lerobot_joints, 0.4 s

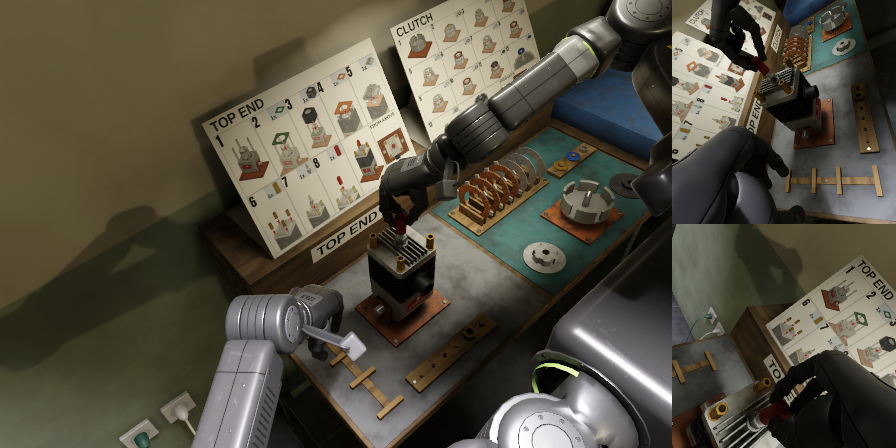R joints 112 28 -105 117 70 -59 68, 422 1 1128, 2 0 -100, 86 51 2, 4, tips 16 36 123, 25 61 126, 2 49 122, -10 43 56, -22 42 51. L joints 99 82 -97 129 102 -55 -16, 337 238 1091, 0 0 -100, -50 87 0, 20, tips 15 -22 124, 15 -71 125, 6 -44 74, -10 -40 66, -21 -39 60. Torso joints 393. Base. Camera -41 435 1787, 58 -37 -72, -62 -78 -10
{"right_j1.pos": 112.0, "right_j2.pos": 27.8, "right_j3.pos": -105.1, "right_j4.pos": 116.8, "right_j5.pos": 69.5, "right_j6.pos": -59.2, "right_j7.pos": 68.0, "right_grip.pos": 4, "right_thumb_x.pos": 15.7, "right_thumb_y.pos": 35.9, "right_thumb_z.pos": 122.9, "right_index_x.pos": 25.1, "right_index_y.pos": 60.7, "right_index_z.pos": 125.7, "right_middle_x.pos": 2.1, "right_middle_y.pos": 49.1, "right_middle_z.pos": 122.1, "right_ring_x.pos": -10.1, "right_ring_y.pos": 43.4, "right_ring_z.pos": 55.8, "right_little_x.pos": -22.2, "right_little_y.pos": 42.1, "right_little_z.pos": 50.9, "left_j1.pos": 99.1, "left_j2.pos": 81.6, "left_j3.pos": -97.0, "left_j4.pos": 129.0, "left_j5.pos": 101.5, "left_j6.pos": -54.5, "left_j7.pos": -15.7, "left_grip.pos": 21, "left_thumb_x.pos": 15.3, "left_thumb_y.pos": -22.2, "left_thumb_z.pos": 124.2, "left_index_x.pos": 15.5, "left_index_y.pos": -71.2, "left_index_z.pos": 125.3, "left_middle_x.pos": 6.2, "left_middle_y.pos": -43.7, "left_middle_z.pos": 73.9, "left_ring_x.pos": -9.6, "left_ring_y.pos": -39.9, "left_ring_z.pos": 66.1, "left_little_x.pos": -21.4, "left_little_y.pos": -38.7, "left_little_z.pos": 59.6, "t1.pos": 392.6, "forward.pos": 0.0, "left.pos": 0.0, "turn_left.pos": 0.0}

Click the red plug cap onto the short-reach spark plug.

{"right_j1.pos": 112.3, "right_j2.pos": 27.6, "right_j3.pos": -104.9, "right_j4.pos": 116.5, "right_j5.pos": 69.9, "right_j6.pos": -59.4, "right_j7.pos": 67.7, "right_grip.pos": 4, "right_thumb_x.pos": 15.9, "right_thumb_y.pos": 34.7, "right_thumb_z.pos": 123.0, "right_index_x.pos": 25.1, "right_index_y.pos": 62.2, "right_index_z.pos": 126.0, "right_middle_x.pos": 2.3, "right_middle_y.pos": 50.2, "right_middle_z.pos": 122.3, "right_ring_x.pos": -9.8, "right_ring_y.pos": 43.7, "right_ring_z.pos": 55.3, "right_little_x.pos": -21.8, "right_little_y.pos": 42.1, "right_little_z.pos": 50.9, "left_j1.pos": 99.1, "left_j2.pos": 81.7, "left_j3.pos": -97.0, "left_j4.pos": 129.0, "left_j5.pos": 101.5, "left_j6.pos": -54.5, "left_j7.pos": -15.8, "left_grip.pos": 21, "left_thumb_x.pos": 15.2, "left_thumb_y.pos": -22.2, "left_thumb_z.pos": 124.0, "left_index_x.pos": 14.9, "left_index_y.pos": -70.6, "left_index_z.pos": 125.3, "left_middle_x.pos": 6.1, "left_middle_y.pos": -43.8, "left_middle_z.pos": 74.2, "left_ring_x.pos": -9.6, "left_ring_y.pos": -39.9, "left_ring_z.pos": 65.8, "left_little_x.pos": -21.3, "left_little_y.pos": -38.7, "left_little_z.pos": 59.6, "t1.pos": 392.9, "forward.pos": 0.0, "left.pos": 0.0, "turn_left.pos": 0.0}
